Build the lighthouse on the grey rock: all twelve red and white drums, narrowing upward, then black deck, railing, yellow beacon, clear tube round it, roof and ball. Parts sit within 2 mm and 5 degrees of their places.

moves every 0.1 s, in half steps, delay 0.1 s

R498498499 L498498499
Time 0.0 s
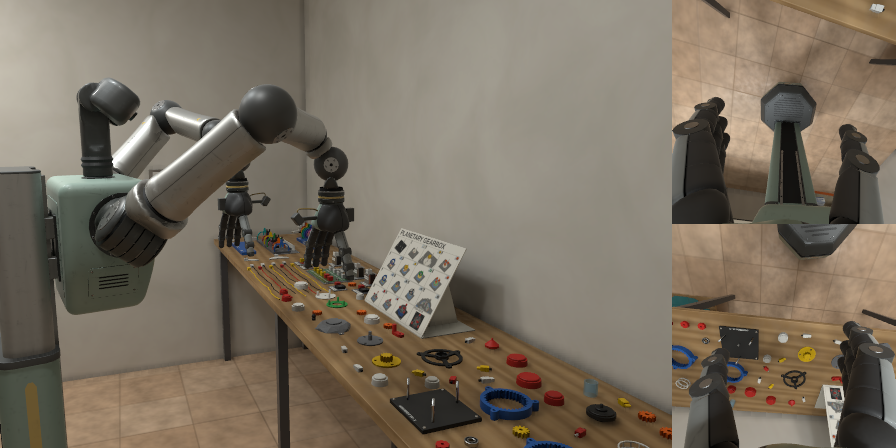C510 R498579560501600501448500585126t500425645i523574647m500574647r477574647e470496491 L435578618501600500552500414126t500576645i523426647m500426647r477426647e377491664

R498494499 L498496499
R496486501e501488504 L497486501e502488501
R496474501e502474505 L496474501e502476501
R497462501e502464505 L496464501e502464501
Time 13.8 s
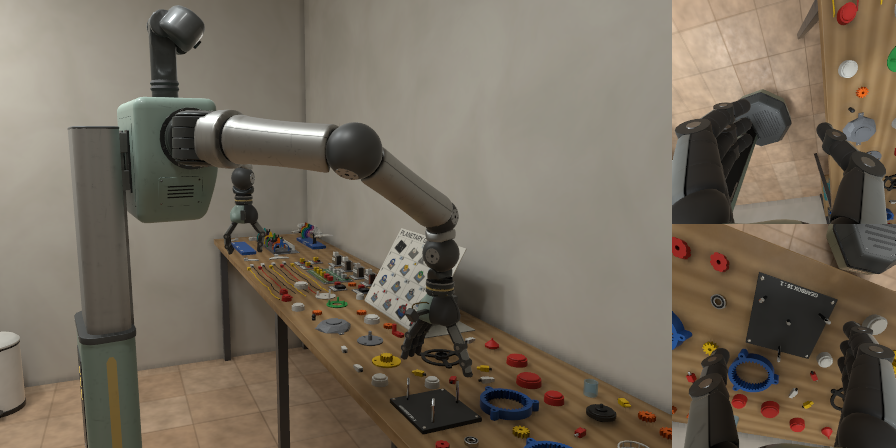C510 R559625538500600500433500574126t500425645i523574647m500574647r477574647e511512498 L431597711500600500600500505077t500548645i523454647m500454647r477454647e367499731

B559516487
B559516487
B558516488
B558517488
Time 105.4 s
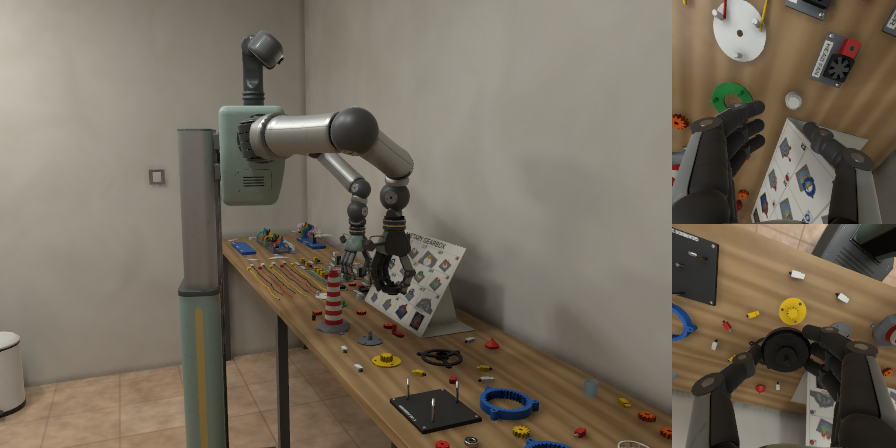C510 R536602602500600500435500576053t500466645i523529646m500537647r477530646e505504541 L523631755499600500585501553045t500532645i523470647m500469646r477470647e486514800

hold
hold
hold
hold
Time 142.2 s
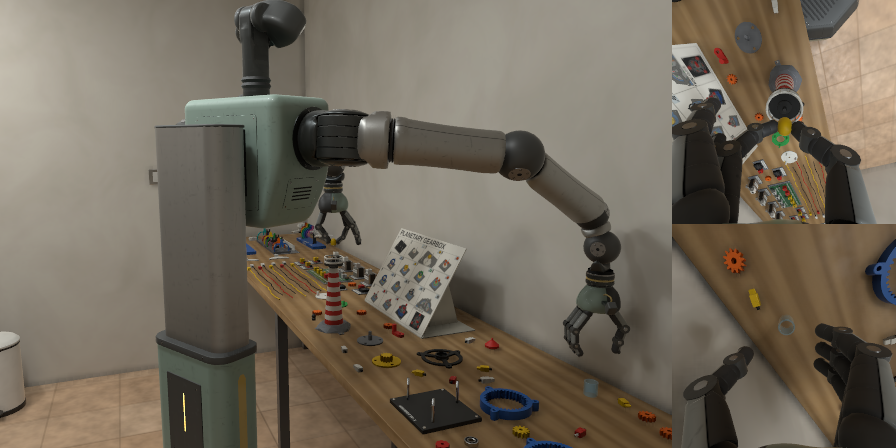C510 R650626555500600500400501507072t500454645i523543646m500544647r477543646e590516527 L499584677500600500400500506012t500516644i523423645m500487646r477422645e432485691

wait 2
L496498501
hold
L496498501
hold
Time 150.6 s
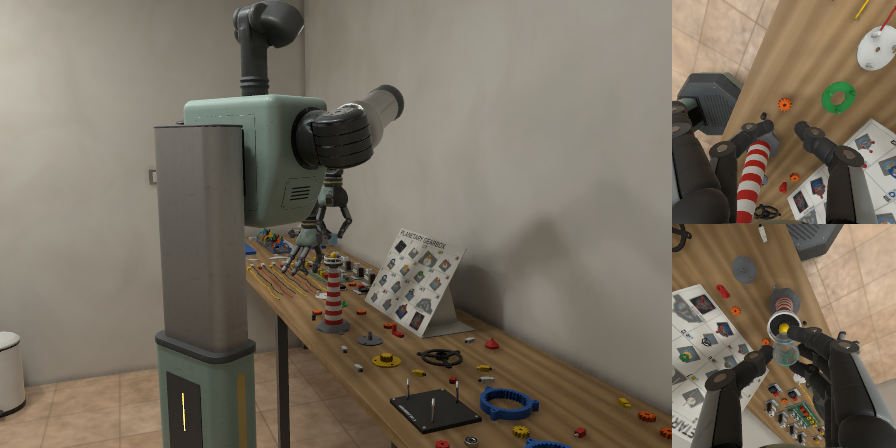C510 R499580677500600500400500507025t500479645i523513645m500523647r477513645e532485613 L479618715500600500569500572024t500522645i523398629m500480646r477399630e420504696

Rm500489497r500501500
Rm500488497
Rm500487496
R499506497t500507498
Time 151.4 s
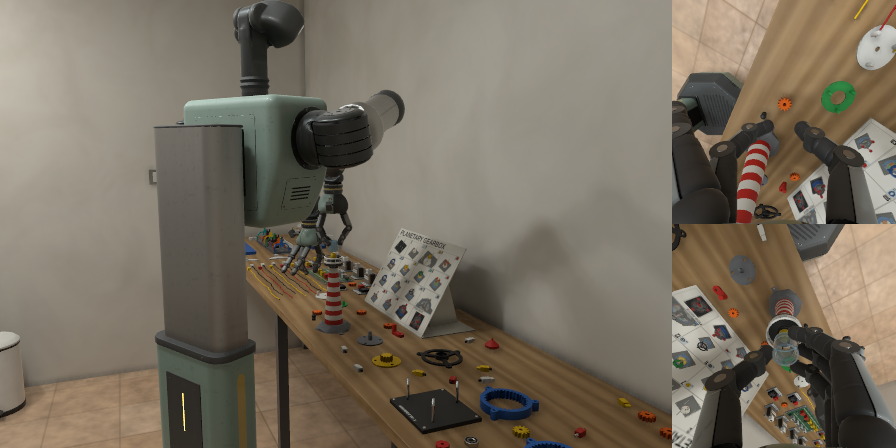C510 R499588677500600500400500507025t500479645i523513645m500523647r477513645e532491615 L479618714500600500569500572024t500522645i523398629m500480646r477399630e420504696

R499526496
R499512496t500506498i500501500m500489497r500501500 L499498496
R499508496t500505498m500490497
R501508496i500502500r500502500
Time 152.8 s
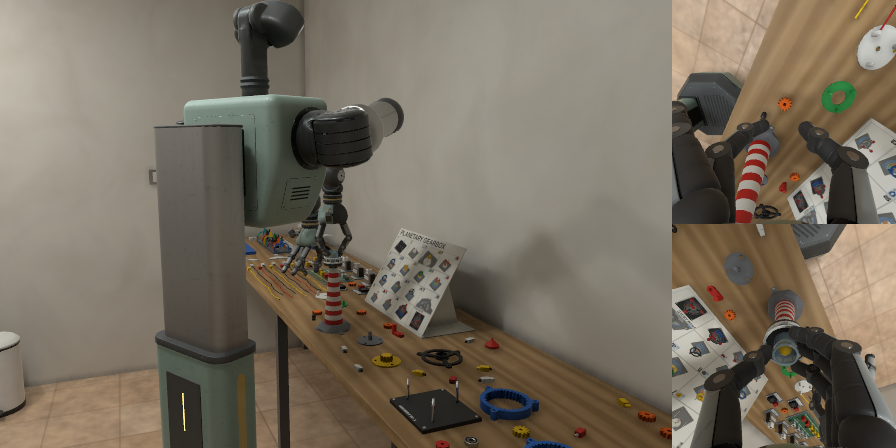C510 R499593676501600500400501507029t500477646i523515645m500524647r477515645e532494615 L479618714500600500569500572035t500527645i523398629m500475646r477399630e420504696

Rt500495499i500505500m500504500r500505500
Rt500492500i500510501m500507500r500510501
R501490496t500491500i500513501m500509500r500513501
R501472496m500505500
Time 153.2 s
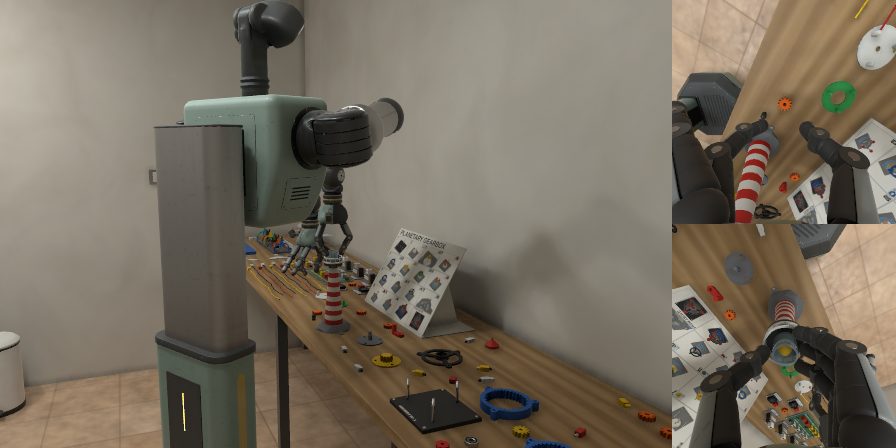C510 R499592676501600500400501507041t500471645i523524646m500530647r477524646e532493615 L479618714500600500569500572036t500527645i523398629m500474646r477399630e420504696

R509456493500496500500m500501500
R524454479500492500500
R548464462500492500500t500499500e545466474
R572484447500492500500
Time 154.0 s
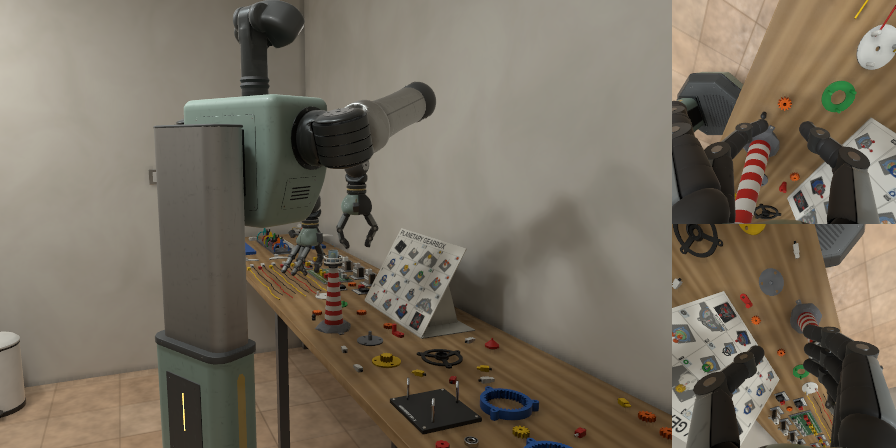C510 R524586660501600500400501495046t500467645i523530646m500531647r477530646e557485600 L479618714500600500569500572036t500527645i523398629m500474646r477399630e420504696

R592530446500490500500
R592530450500490500500
R596536451500490500500
R597538454500492500500
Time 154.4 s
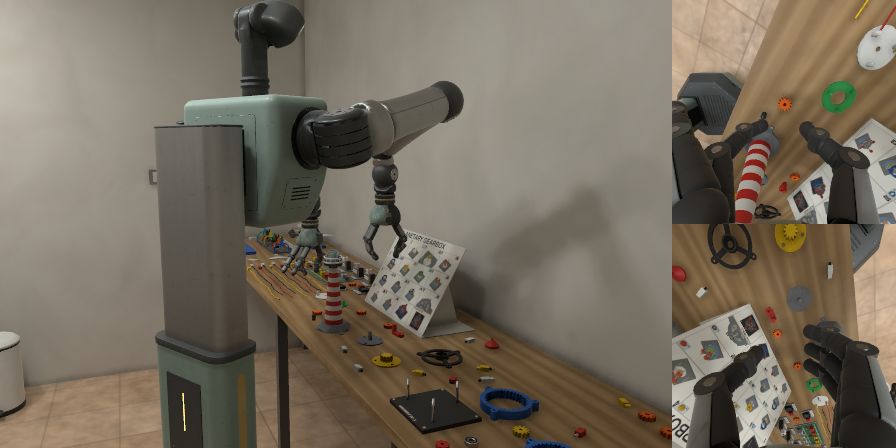C510 R542592650500600500401500489046t500467645i523530646m500531647r477530646e569487588 L478618714500600500569500572036t500527645i523398629m500474646r477399630e420504696

R596542458500492500500e536518460
R597542460500490500500
R596544464500490500500e533536461
R595546466500490500500e529544466
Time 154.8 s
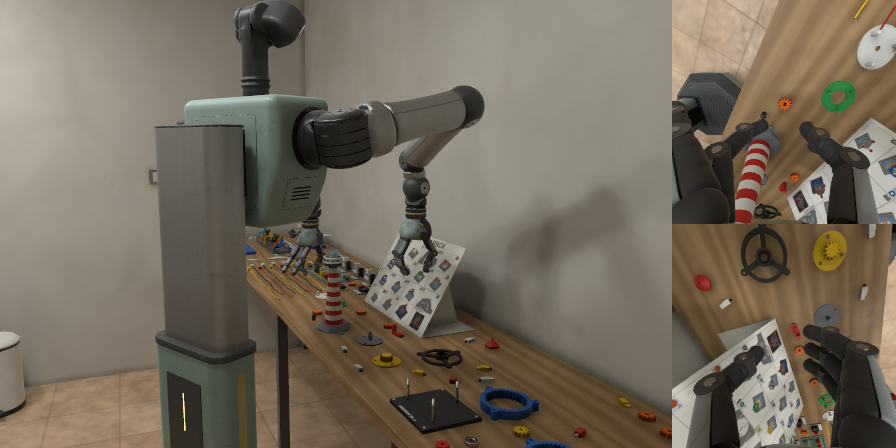C510 R563602642500600500402500482046t500467645i523530646m500531647r477530646e577492578 L479618714500600500569500572036t500527645i523398629m500474646r477399630e420504696

R594548468501490498500e522548474
R596550470501490498500e520550475
R594550474500492500500e515556482 L499502491500504500500
R594552476500492500500e510556491 L503514473501510498500
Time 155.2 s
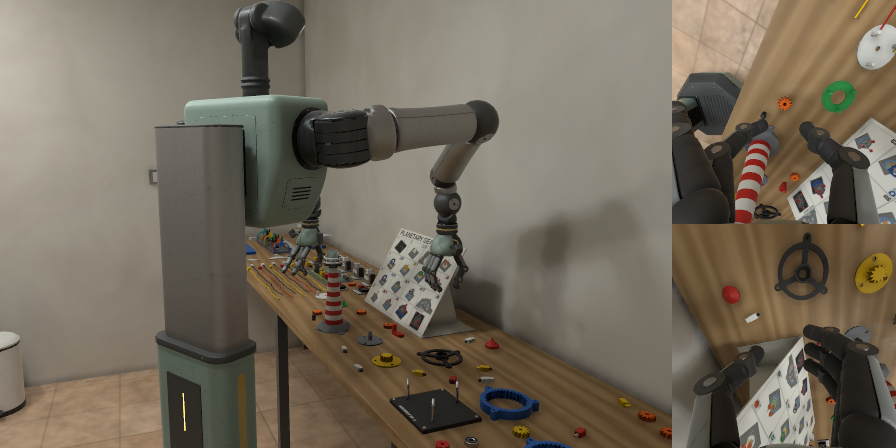C510 R585613635500600500403500474046t500467645i523530646m500531647r477530646e582503571 L479618714500600500569500572036t500527645i523398629m500474646r477399630e420504696

R591552477501490498500e501556498 L506528453501518498500
R588550479501490498500e496558505 L507542432500526500500
R579546481503492499500 L510546425500530500500
R559538483500492500500 L507544432500526500500e518542498
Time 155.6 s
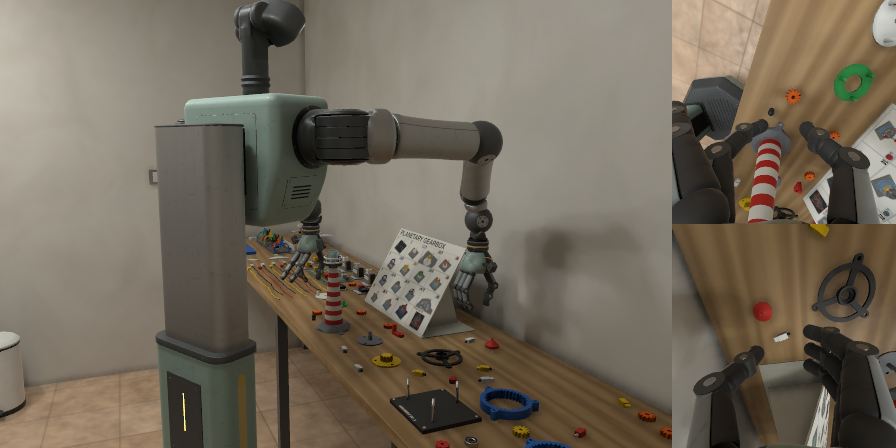C510 R605625631500600500405500468046t500467645i523530646m500531647r477530646e582514571 L480625703500600500580500560036t500527645i523398629m500474646r477399630e423508695

R539520491501494498500 L505524455500516500500e505534498
R514508497 L499510480500506500500
L498502495
R496496499
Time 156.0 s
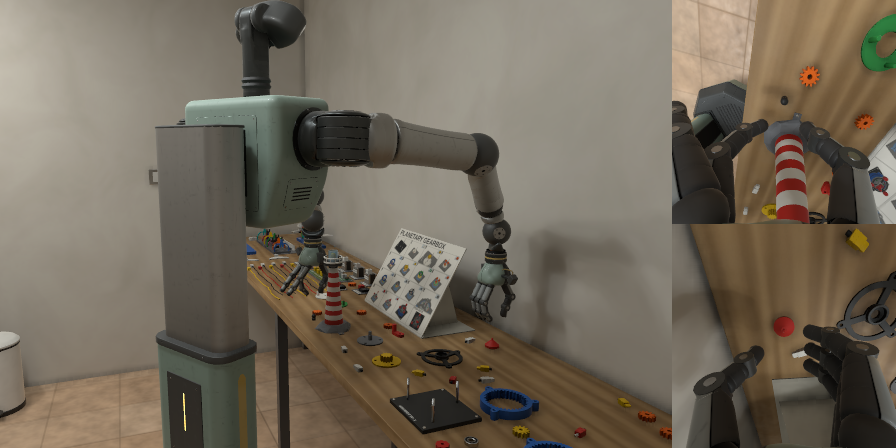C510 R612629629501600500406501465046t500467645i523530646m500531647r477530646e581516573 L482630695500600500585500552036t500527645i523398629m500474646r477399630e423512695

hold
hold
hold
R498498499 L500498500
R496498501
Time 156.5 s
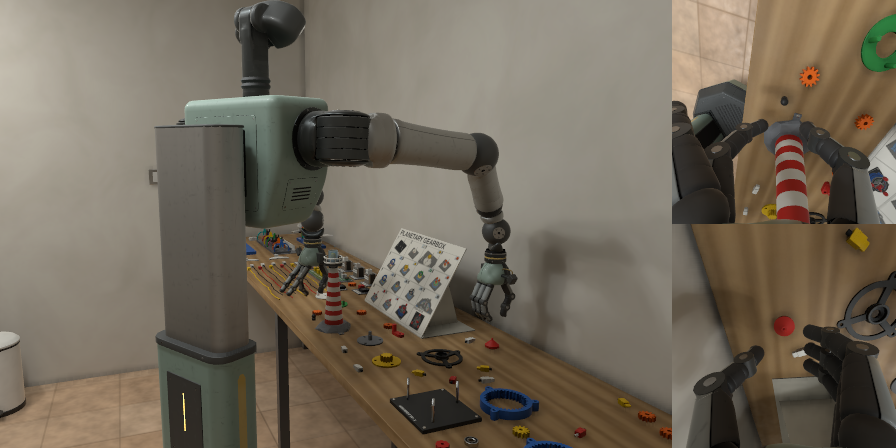C510 R612629629501600500406501465046t500467645i523530646m500531647r477530646e581516573 L482631695500600500585500552036t500527645i523398629m500474646r477399630e423512695

hold
hold
R499498497
R499500497i500502501r500501501 Lt500498500m500501500r500499499
R499512497t500497500i500504501m500503500r500504501 L498516499t500495500m500504500
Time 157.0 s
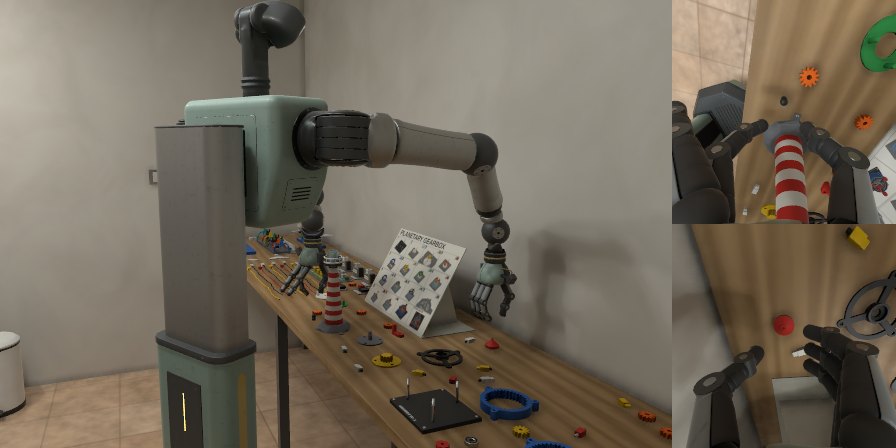C510 R612630630501600500406501465046t500467645i523531647m500531647r477531647e581517573 L482631696500600500585500552035t500527645i523398629m500474646r477399631e423512695

R499528497r500503500 L498538499
R501552498i500502500 L496564499t500497499
R500570500 L498580499t500490497i500503503m500513496r500500499e513568488
R500572500r500501500e458578534 L496574499t500499500i500500499m500501500r500498498
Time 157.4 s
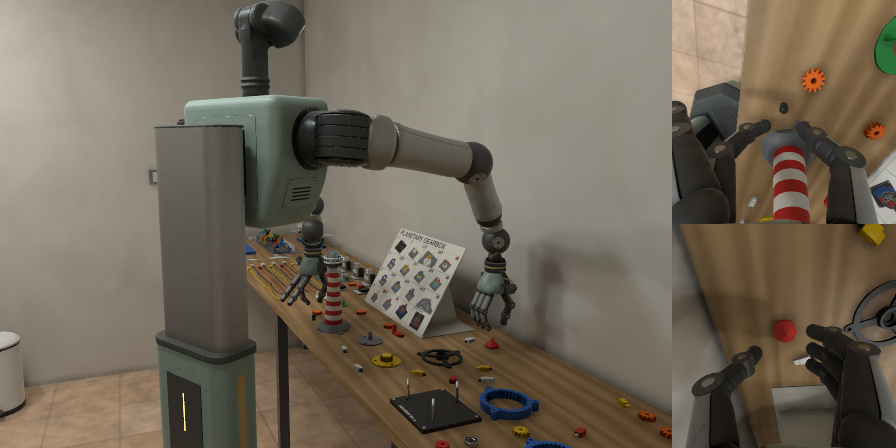C510 R613643630501600500406500465051t500465645i523534647m500534647r477533647e577525577 L481646696499600500585501552020t500520644i523399630m500483645r477401632e426522694

R498560499e455576531 L499552497m500499501r500496496
R495544496e461556526 L499528497r500496496
R495526496e471536522 Li500498498
R497510497e482520515 Li500498498r500496496
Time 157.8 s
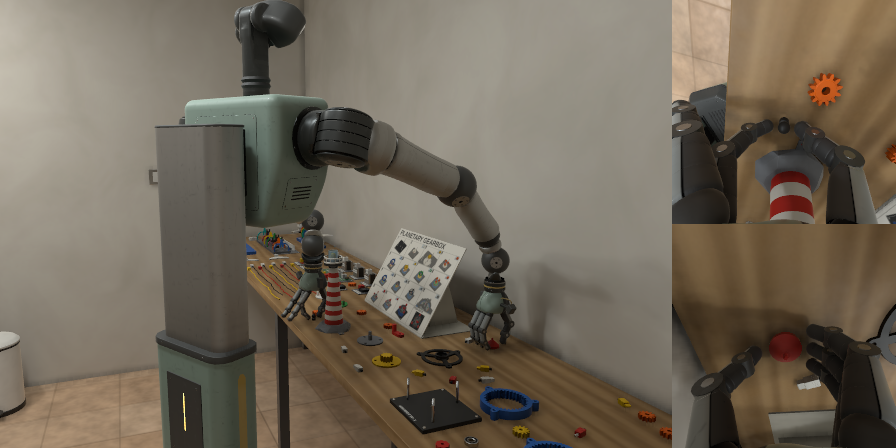C510 R612651630501600500406500465051t500465645i523534647m500534647r477534647e570537582 L481651696500600500585500552025t500522645i523402633m500480647r477401633e427527692

Re488512510 Lr500496496
hold
Li500498498
Rt500502500i500499500m500498500r500499500 Lt500499500i500495495m500501500r500496496
R497500497502500501500t500505500i500495500m500495500r500495500 Lt500495500m500504500
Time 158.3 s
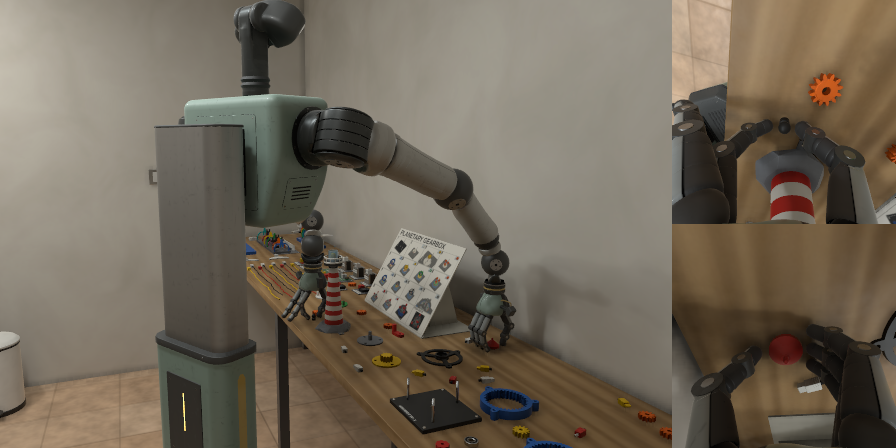C510 R612652630501600500406501465051t500465645i523534647m500534647r477534647e569537582 L481651696500600500585500552025t500522645i523403634m500479647r477402633e427527692

R498502495501500503500t500508500i500492500m500492500r500492500 L501500498m500505500
Rt500511500i500489500m500489500r500490500 Lt500495500m500505500
Rt500505499i500498499m500498499r500498500 Lt500495500m500505500
Rt500519495i500492498m500492498r500492498 Lt500498499m500504499r500496496
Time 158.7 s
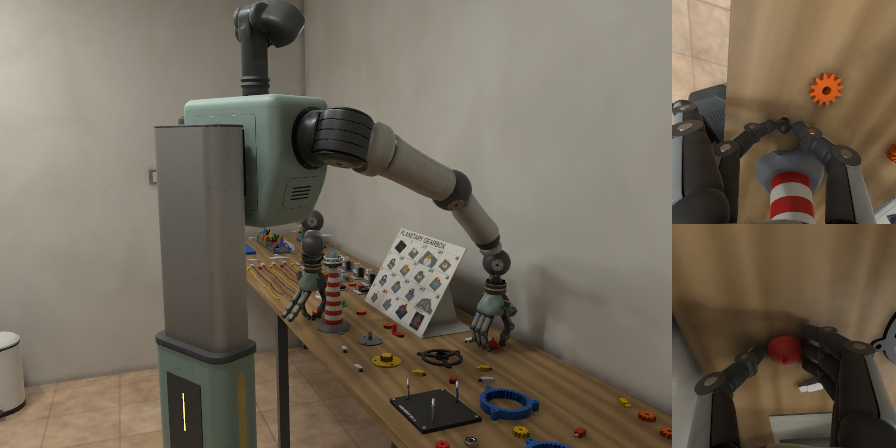C510 R613651630500600500406500465038t500470645i523525647m500526647r477526647e569538582 L481651696500600500585500552015t500517645i523402633m500484647r477402633e428528692

Rt500530488i500486496m500486496r500486496 Lt500489496i500497498m500516493r500498498
Rt500533485i500483495m500481494r500483495 Lt500482492i500501500m500526487r500501501
Rt500527487m500478493r500489496 Lt500481491i500504503m500527486r500504503
Rt500526489i500490497m500472492r500491498 L498496499i500506505r500505504
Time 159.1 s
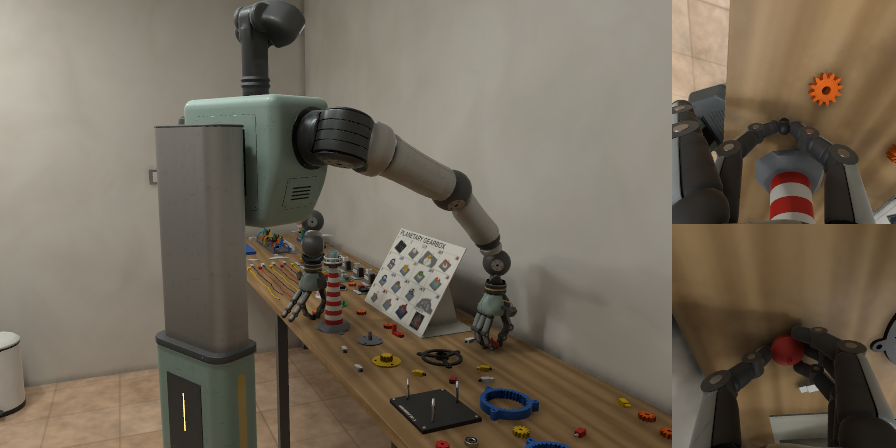C510 R613652630500600500406500465033t500479643i523516644m500529646r477516644e569538583 L481651696500600500585500552008t500514644i523403634m500488645r477404635e428528692

R496496494t500524490i500491497r500493498 L498494499t500483492i500507505m500525487r500505504
R496480494t500523490m500474492 L499486497i500507505r500505504
R497460497t500522491i500493498m500474492r500495498 L499478497i500506504
R492432497t500521492i500494498m500474493 L498466499t500484493i500506503
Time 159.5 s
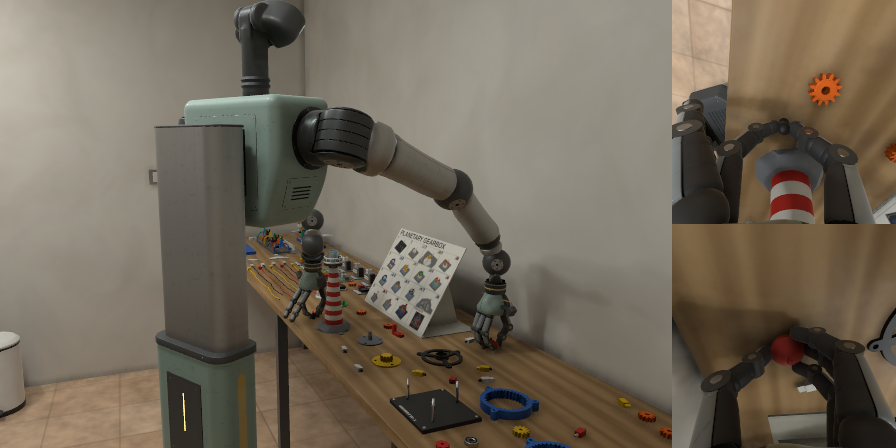C510 R613649630500600500406500465033t500479643i523516644m500529647r477516644e572534580 L481650696500600500585500552008t500514644i523410639m500488645r477409639e427526693

R482408498t500520493m500475493r500496499 L498454499
R465398502t500519493 L495442502i500504502m500524488
R449402507t500519493i500495498m500476493r500497499e527430471 L494434504i500505503
R433414510t500518494i500496499m500477494 L488434510
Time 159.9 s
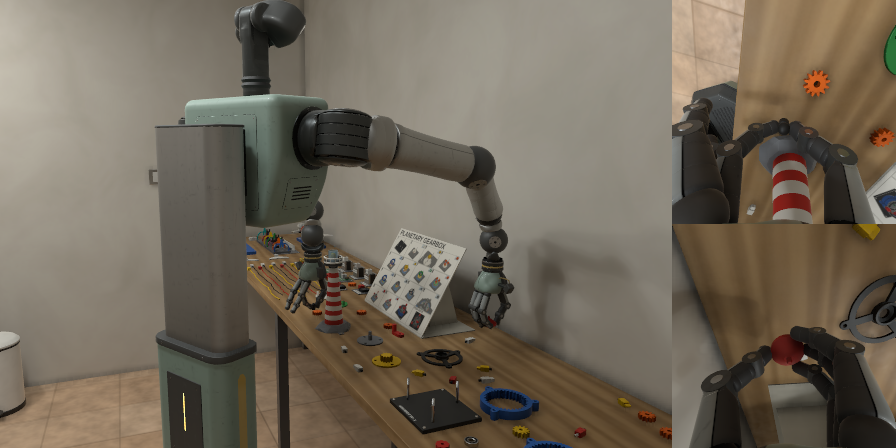C510 R606628631500600501406500465033t500478644i523516645m500529647r477516645e582518570 L481637696500600500585500552008t500514644i523417643m500488645r477412641e422519695

R421426512t500517494 L483436517
R414434516t500516494m500478494r500498499 L479438524
R409438518t500515495i500497499 L477440528
R406444519t500514495m500479494r500499499 L475450527
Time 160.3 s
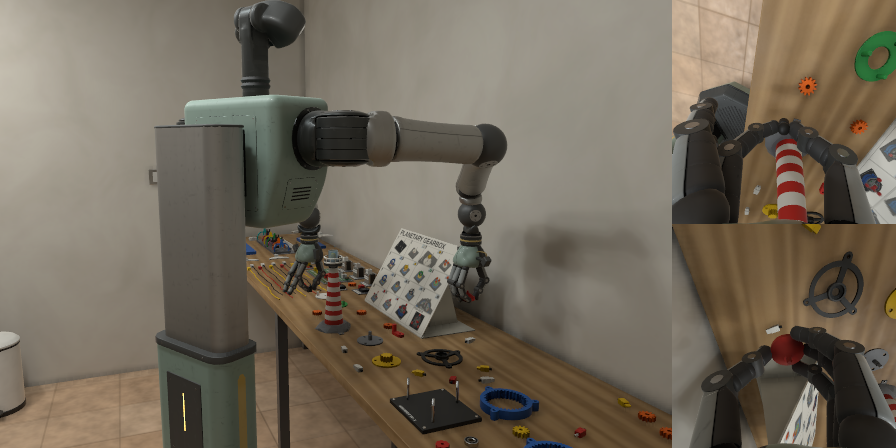C510 R590614634500600501406500465033t500478644i523516645m500529647r477516645e584509567 L477625701500600500585500552008t500514644i523420645m500488645r477412641e415511696

R403448523 L475460527
R405450528e482470538 L479472522
R404452530t500513496r500499500e474454548 L485482518
R406454532e468456554 L490490509e502492501
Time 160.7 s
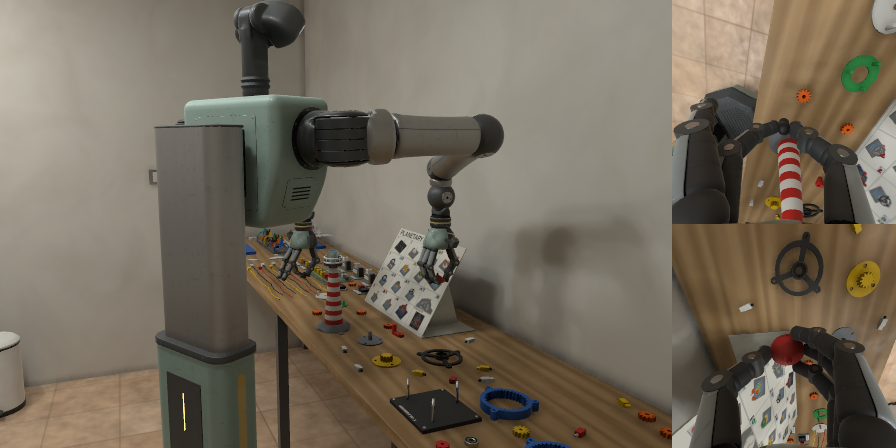C510 R567602641500600501406500465033t500478644i523516645m500529647r477516644e581502574 L473617707500600500585500552008t500514644i523420645m500488645r477412641e410507696

R407458535e463458557
R406458538500500500500e457466561
R407462539e451466561
R407464541i500498499m500480494e444466563
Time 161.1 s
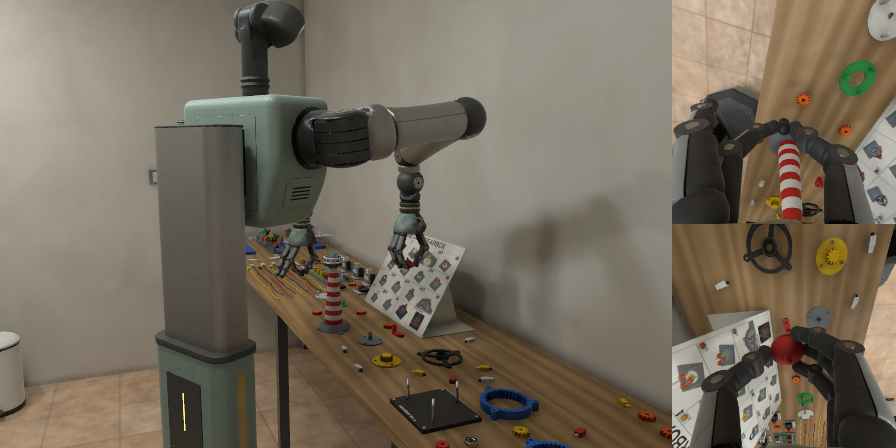C510 R548594648500600500406500465033t500477644i523516645m500529647r477516645e572493586 L472617707500600500585500552008t500514644i523420645m500488645r477412641e410506696

R405464545t500513496e442476560
R407466545
R409470548e432486559
R410470549e420474558
